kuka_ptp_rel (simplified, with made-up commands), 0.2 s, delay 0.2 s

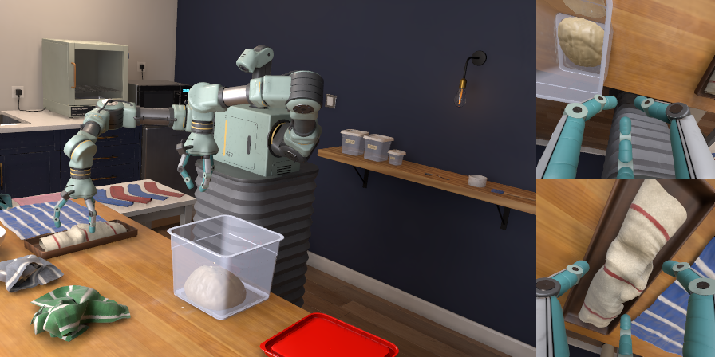R joints 93 32 -107 82 -112 89 -71, 568 -206 960, 0 0 -100, 7 -100 0, 113, tips 0 -65 147, 56 32 147, -56 32 146. L joints 131 38 -118 118 -88 91 -3, 408 175 1162, -1 0 -100, 71 -70 0, 30, tips 0 23 147, 20 -11 147, -20 -12 147. Torso joints 435. Base. Camera 1332 1321 1579, -70 -67 -25, -70 70 9

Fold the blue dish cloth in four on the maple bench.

R: PTP_REL {A1 1.51, A2 0.11, A3 0.07, A4 0.29, A5 0.53, A6 1.34, A7 -0.61}
R: GRIP(113.5)
L: PTP_REL {A1 -0.03, A2 0.00, A3 -0.05, A4 -0.10, A5 -0.03, A6 0.01, A7 -0.11}
L: GRIP(29.7)
